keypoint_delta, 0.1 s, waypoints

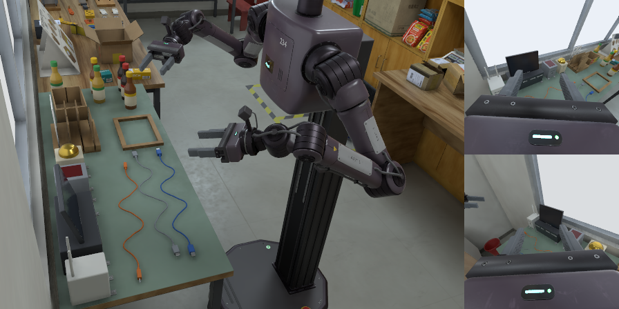R -201 622 1345, -34 26 -90, -92 8 37, 66. L -32 643 968, -93 28 25, 25 -5 97, 70. Base. Camera 1032, 5 57 82, 100 -9 0

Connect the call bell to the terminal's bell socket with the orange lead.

R506556475444541525488542543 L461560543493547435532547476 B499499500
